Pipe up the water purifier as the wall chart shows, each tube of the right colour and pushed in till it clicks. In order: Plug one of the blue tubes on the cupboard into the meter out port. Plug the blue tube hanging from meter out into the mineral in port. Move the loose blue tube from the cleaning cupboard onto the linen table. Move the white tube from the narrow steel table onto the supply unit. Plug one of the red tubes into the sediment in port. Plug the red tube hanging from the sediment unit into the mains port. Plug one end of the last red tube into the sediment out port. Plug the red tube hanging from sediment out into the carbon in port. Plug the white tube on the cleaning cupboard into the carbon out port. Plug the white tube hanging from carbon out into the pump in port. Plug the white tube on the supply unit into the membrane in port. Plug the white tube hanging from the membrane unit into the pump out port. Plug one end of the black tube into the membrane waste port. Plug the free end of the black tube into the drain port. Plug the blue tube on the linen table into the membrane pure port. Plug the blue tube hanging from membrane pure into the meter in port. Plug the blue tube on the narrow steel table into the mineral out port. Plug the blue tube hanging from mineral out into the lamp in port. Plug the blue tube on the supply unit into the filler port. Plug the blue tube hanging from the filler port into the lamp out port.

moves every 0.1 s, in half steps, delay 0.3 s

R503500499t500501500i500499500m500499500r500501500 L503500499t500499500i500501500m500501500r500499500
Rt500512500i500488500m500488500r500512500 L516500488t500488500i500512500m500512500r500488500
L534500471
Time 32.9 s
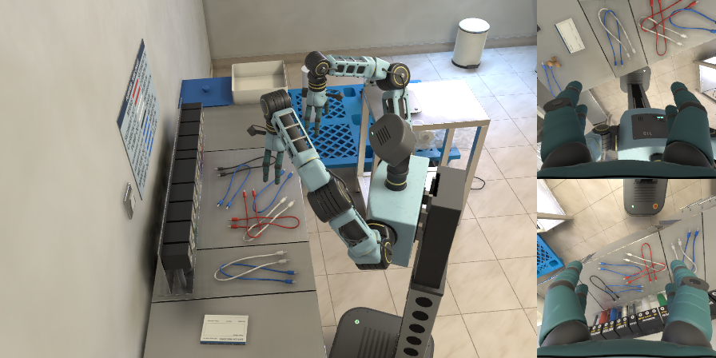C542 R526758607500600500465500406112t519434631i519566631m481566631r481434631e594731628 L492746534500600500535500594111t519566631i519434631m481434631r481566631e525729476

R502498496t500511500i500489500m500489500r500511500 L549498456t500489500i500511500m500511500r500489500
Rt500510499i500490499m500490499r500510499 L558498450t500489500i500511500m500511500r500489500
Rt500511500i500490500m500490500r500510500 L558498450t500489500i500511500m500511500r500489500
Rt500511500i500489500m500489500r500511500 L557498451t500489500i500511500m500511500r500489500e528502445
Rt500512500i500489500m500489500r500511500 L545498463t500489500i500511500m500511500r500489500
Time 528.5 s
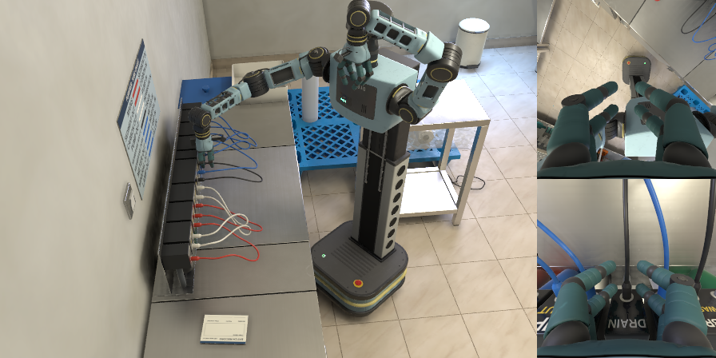C542 R417828642500600500505500400026t519479631i519522631m481521631r481479631e471772697 L554710589500600500435500576021t519519631i519481631m481481631r481519632e620693582

R576422515
R602430527
R616444539
R621454546
R623458550
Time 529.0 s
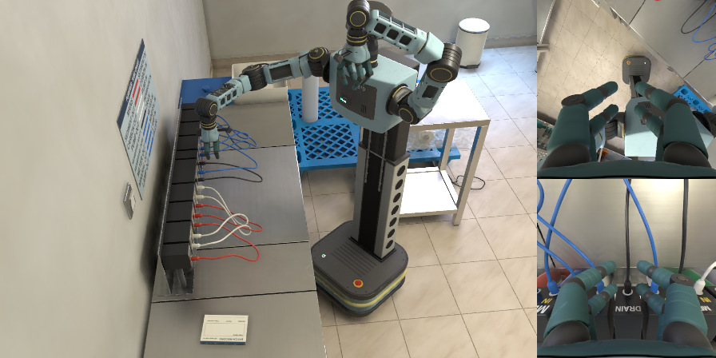C542 R426816643499600500505500400026t519479631i519522631m481521631r481479631e470769705 L553710589500600500435500576021t519519631i519481631m481481631r481519632e620693582

R623460550
R622462547
R611464543
R594470536
R562480525
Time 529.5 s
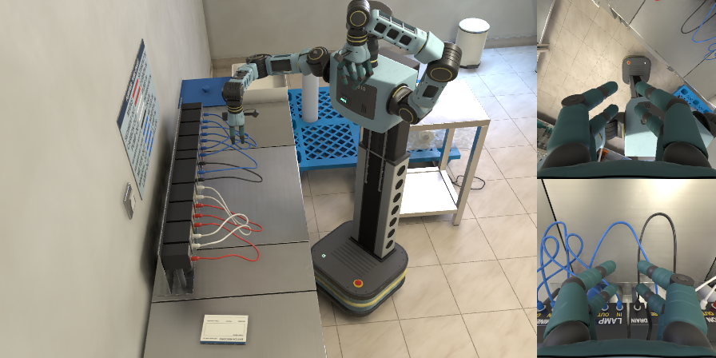C542 R452806653498600499505499400026t519479631i519522631m481521631r481479631e472767724 L554710589500600500435500576021t519519631i519481631m481481631r481519632e619693582

hold
hold
R504500500
hold
hold
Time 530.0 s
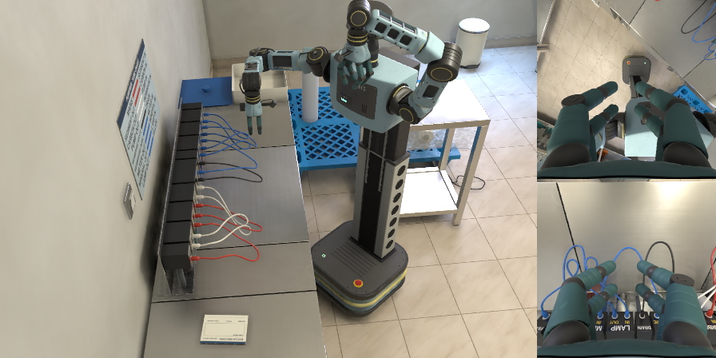C542 R467801658499600500505500400026t519479631i519522631m481521631r481479631e475764732 L554710589500600500435500576021t519519631i519481631m481481631r481519632e619693582

hold
hold
hold
hold
hold
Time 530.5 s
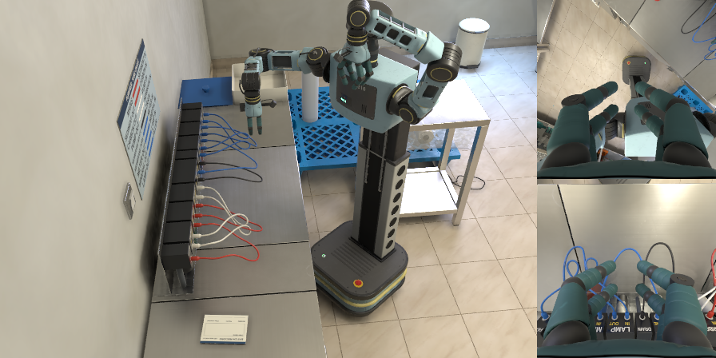C542 R468801658500600500505500400026t519479631i519522631m481521631r481479631e475764732 L554710589500600500435500576021t519519631i519481631m481481631r481519632e619693582

hold
hold
hold
hold
hold
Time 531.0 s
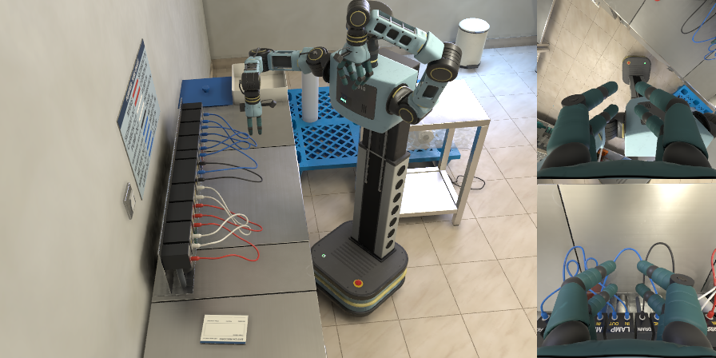C542 R468801658500600500505500400026t519479631i519522631m481521631r481479631e475764732 L553710589500600500435500576021t519519631i519481631m481481631r481519632e619693582

hold
hold
hold
hold
hold
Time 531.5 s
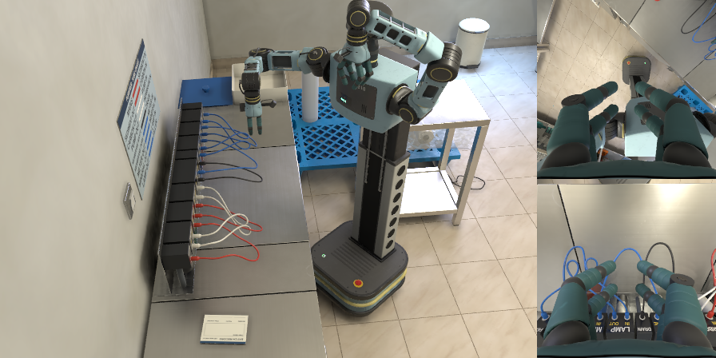C542 R468801658500600500505500400026t519479631i519522631m481521631r481479631e475764732 L554710589500600500435500576021t519519631i519481631m481481631r481519632e619693582

done
